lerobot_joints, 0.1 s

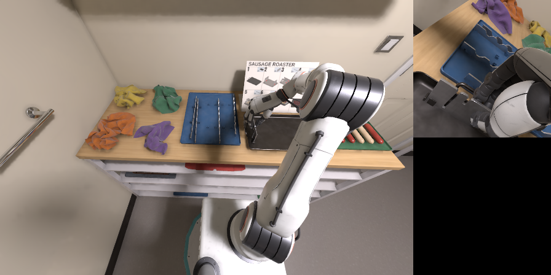R joints 22 30 91 7 97 -156, 575 -75 929, 0 5 -100, -3 100 5, 0, tips 21 55 177, 34 77 178, 9 77 178, -15 60 80, -31 60 72. Torso joints 477. Base. Head 3 53. Camera 16 159 1535, 60 3 -80, 5 -100 0
{"j1.pos": 22.4, "j2.pos": 29.6, "j3.pos": 90.7, "j4.pos": 7.3, "j5.pos": 96.8, "j6.pos": -156.2, "grip.pos": 0, "thumb_x.pos": 20.9, "thumb_y.pos": 55.3, "thumb_z.pos": 176.7, "index_x.pos": 33.8, "index_y.pos": 76.9, "index_z.pos": 178.1, "middle_x.pos": 8.5, "middle_y.pos": 76.8, "middle_z.pos": 178.5, "ring_x.pos": -14.5, "ring_y.pos": 60.3, "ring_z.pos": 79.6, "little_x.pos": -31.3, "little_y.pos": 59.7, "little_z.pos": 72.2, "t1.pos": 477.2, "forward.pos": 0.0, "left.pos": 0.0, "turn_left.pos": 0.0, "pan.pos": 3.0, "tilt.pos": 53.1}

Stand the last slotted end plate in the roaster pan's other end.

{"j1.pos": 22.4, "j2.pos": 29.5, "j3.pos": 90.7, "j4.pos": 7.2, "j5.pos": 96.9, "j6.pos": -156.2, "grip.pos": 2, "thumb_x.pos": 21.0, "thumb_y.pos": 55.1, "thumb_z.pos": 176.4, "index_x.pos": 33.8, "index_y.pos": 78.9, "index_z.pos": 178.1, "middle_x.pos": 8.5, "middle_y.pos": 78.8, "middle_z.pos": 178.5, "ring_x.pos": -14.8, "ring_y.pos": 60.7, "ring_z.pos": 79.2, "little_x.pos": -30.4, "little_y.pos": 59.0, "little_z.pos": 72.0, "t1.pos": 477.2, "forward.pos": 0.0, "left.pos": 0.0, "turn_left.pos": 0.0, "pan.pos": 3.0, "tilt.pos": 53.1}
